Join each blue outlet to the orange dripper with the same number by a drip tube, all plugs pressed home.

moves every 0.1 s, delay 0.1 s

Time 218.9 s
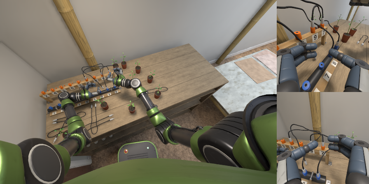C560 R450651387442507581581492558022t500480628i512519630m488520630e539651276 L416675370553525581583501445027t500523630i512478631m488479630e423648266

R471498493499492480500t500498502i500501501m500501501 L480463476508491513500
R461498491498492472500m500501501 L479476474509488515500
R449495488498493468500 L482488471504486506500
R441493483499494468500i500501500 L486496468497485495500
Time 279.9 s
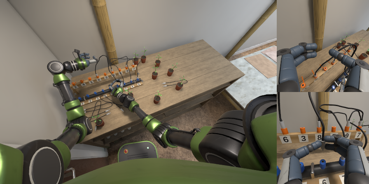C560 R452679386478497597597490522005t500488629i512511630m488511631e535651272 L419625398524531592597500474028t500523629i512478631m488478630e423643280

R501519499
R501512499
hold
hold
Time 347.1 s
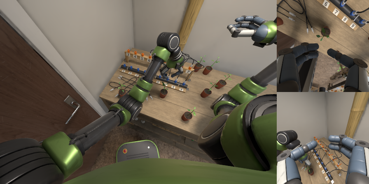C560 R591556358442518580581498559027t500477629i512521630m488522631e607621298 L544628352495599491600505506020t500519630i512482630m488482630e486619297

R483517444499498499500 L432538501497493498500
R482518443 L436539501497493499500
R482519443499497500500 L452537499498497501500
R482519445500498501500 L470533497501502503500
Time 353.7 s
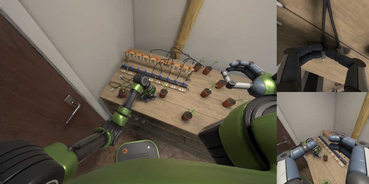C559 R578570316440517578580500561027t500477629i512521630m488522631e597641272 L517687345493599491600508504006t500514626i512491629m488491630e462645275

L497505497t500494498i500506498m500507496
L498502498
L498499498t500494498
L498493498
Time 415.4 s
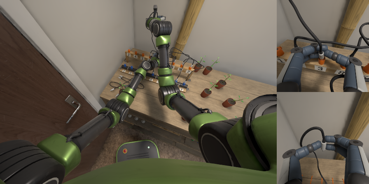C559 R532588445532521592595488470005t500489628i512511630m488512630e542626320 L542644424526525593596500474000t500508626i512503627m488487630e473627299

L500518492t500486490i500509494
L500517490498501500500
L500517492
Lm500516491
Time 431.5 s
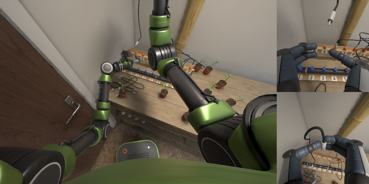C560 R512530420525552582597481483005t500489628i512511630m488512630e525577340 L490626403539517591592499461027t500523629i512479631m488479630e446646278

hold
hold
L500499499
hold
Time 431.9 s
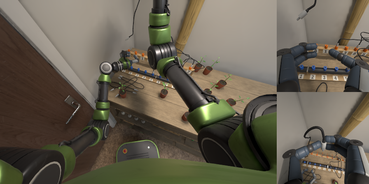C560 R512530420525553581597481483005t500489628i512511630m488512630e525577340 L490626403538517591592500461027t500523629i512479631m488479630e446646278

hold
R501499498
hold
hold
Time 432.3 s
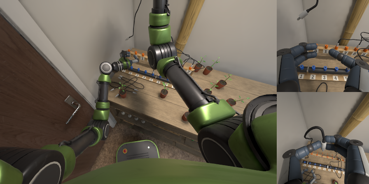C560 R512530420525553581597481483005t500489628i512511630m488512630e525577340 L490626403538517591592500461027t500523629i512479631m488479630e446646278

hold
hold
hold
hold
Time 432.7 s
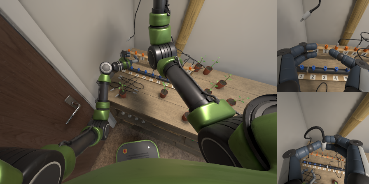C560 R512530420525553581597481483005t500489628i512511630m488512630e525577340 L490626403538517591592500461027t500523629i512479631m488479630e446646278

hold
hold
hold
hold
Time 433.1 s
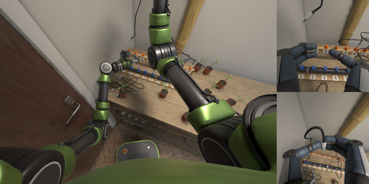C560 R512530420525553581597481483005t500489628i512511630m488512630e525577340 L490626403538517591592500461027t500523629i512479631m488479630e446646278

hold
hold
hold
hold
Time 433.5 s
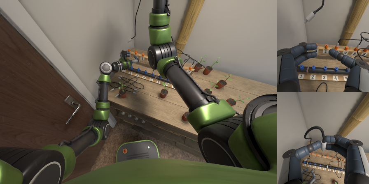C560 R512530420525553581597481483005t500489628i512511630m488512630e525577340 L490626403538517591592500461027t500523629i512479631m488479630e446646278

hold
hold
hold
hold
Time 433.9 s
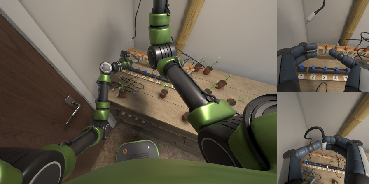C560 R512530420525553581597481483005t500489628i512511630m488512630e525577340 L490626403538517591592500461027t500523629i512479631m488479630e446646278

hold
hold
hold
hold
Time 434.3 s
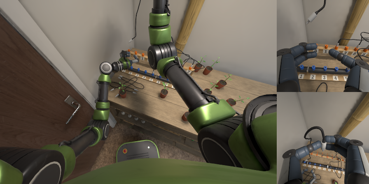C560 R512530420525553581597481483005t500489628i512511630m488512630e525577340 L490626403538517591592500461027t500523629i512479631m488479630e446646278

hold
hold
hold
L502494498500500508500
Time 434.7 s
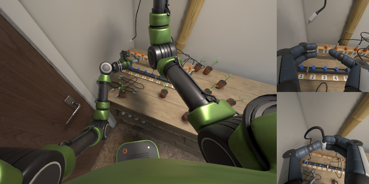C560 R512530420525553581597481483005t500489628i512511630m488512630e525577340 L490626403538517591592500461027t500523629i512479631m488479630e446646278

L503488496499500517500
L505480492497499527500
L505476488495497533500
L506472484492495536500
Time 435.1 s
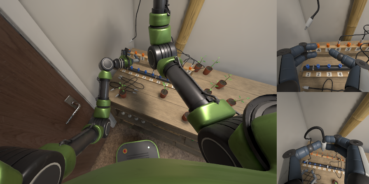C560 R512530420525553581597481483005t500489628i512511630m488512630e525577340 L491622401533527590590519461027t500523629i512479631m488479630e448645280

L507471484491494536500
L503470496492492534500
L499470512494491530500
R500500499 L495473525497493523500
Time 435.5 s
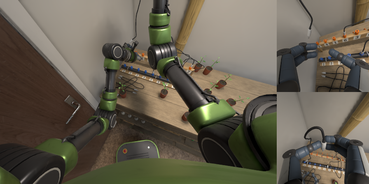C560 R512530420525553581597481483005t500489628i512511630m488512630e525577340 L492613398511544589577552464027t500523629i512479631m488479630e455638291

L493479530499495516500
L493485527501498510500
L494490521501499506500
L496494512
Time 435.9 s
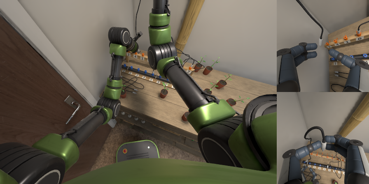C560 R512530420525553581597481483005t500489628i512511630m488512630e525577340 L489606408497546589568566468027t500523629i512479631m488479630e461627302

hold
hold
L500499499
hold
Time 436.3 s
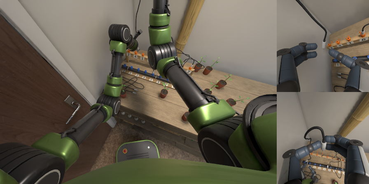C560 R512530420525553581597481483005t500489628i512511630m488512630e525577340 L489605411496546589567567468027t500523629i512479631m488479630e462625304

hold
hold
L500507511
L501514523499499499500
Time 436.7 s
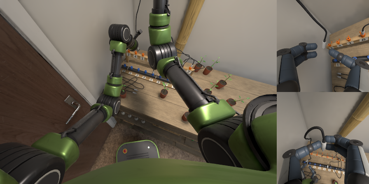C560 R512530420525553581597481483005t500489628i512511630m488512630e525577340 L489605411496546589567567468027t500523629i512479631m488479630e462625304

L501516528498499498500
L500513524
L499508514
hold
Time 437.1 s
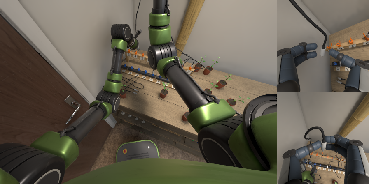C560 R512530420525553581597481483005t500489628i512511630m488512630e525577340 L489611420496548588568566467027t500523629i512479631m488479630e462621307

L500499500
hold
hold
hold
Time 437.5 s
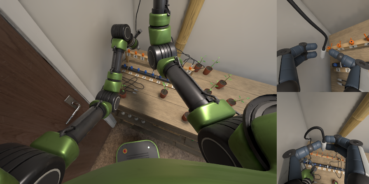C560 R512530419525553581597481483005t500489628i512511630m488512630e525577340 L489611421496548588568566467027t500523629i512479631m488479630e461621308

hold
hold
hold
hold
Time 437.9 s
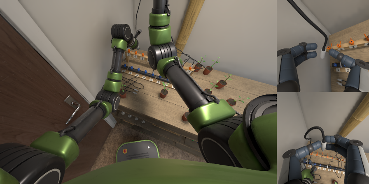C560 R512530420525553581597481483005t500489628i512511630m488512630e525577340 L489611421496548588568566467027t500523629i512479631m488479630e461621308

L500499498501501500500t500495500i500505500m500505500
L500499498501502500500
Lt500495500i500505500m500505500
L499499498501501500500t500495500i500505500m500505500
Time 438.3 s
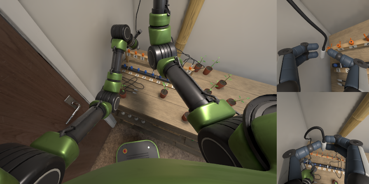C560 R512530420525553581597481483005t500489628i512511630m488512630e525577340 L489611421497547588568566467019t500519629i512482631m488483630e461621308

Lt500495500i500505500m500505500
Lt500495500i500505500m500505500
Lt500499500i500501500m500501500
Lt500497498i500502499m500502499
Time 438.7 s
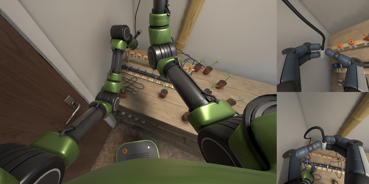C560 R512530420525553581597481483005t500489628i512511630m488512630e525577340 L489611421498546589568566467009t500514630i512488631m488488631e461621307

Lt500495497i500503498m500504498
Lt500494496i500504497m500505497
Lt500494497i500505498
Lm500505498
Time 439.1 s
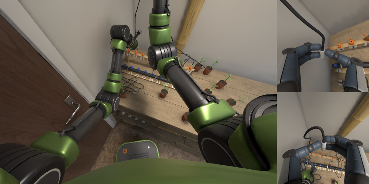C560 R512530420525553581597481483005t500489628i512511630m488512630e525577340 L489611421498546589568566467007t500512628i512489630m488488630e461621307

R500501500 L502498498501500499500t500493496i500506498m500506497
R502508504502499500500 L512496497503501496500t500490494i500508496m500508496
R505517510503498501500 L525495495506502492500m500509496
R508528515505498502500 L543497492510504487500
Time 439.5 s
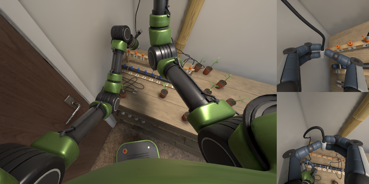C560 R512532421524552582597481483005t500489628i512511630m488512630e525578340 L492610421500545589569565468005t500511628i512489630m488488630e461622307

R512535518505499503500 L557502490511505483500t500490494
R513537516505503502500 L565514491510505483500i500508496
R513536513505506501500 L567525494507505484500
R512538514506509500500 L566534497504505484500
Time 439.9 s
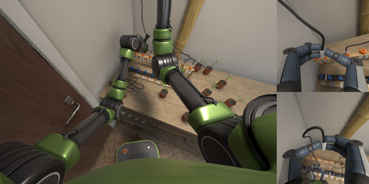C560 R516544427523548584597485482005t500489628i512511630m488512630e530589338 L511612418512533594579554471005t500511628i512489630m488489630e465627301

R513544518508509499500 L562535499503504483500
R514553524510506497500 L552526501502503481500
R517559528511502496500 L542515503501503480500
R518559526511500496500 L531505505501502480500
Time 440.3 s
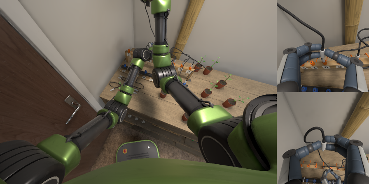C560 R522560435532539586595486472005t500489628i512511630m488512630e532603333 L533623418522526594587537469005t500511628i512489630m488489630e470629297

R518555521511499496500 L521500505501501482500
R517548515510499497500 L513500505500500484500
R515541510508499497500 L508503504500499486500
R513532506507499498500 L504510504500499489500
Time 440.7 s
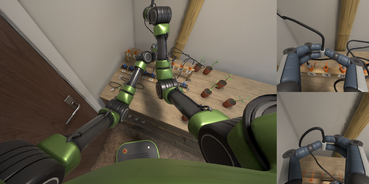C560 R528579442533527591594485471005t500489628i512511630m488512630e538618325 L541624421528521594593518468005t500511628i512489630m488489630e472628297

R510524503 L501518503500499492500
R506515501503500499500 L499527501500499495500
R503506500 L499533500
R500502499501500500500 L499531499
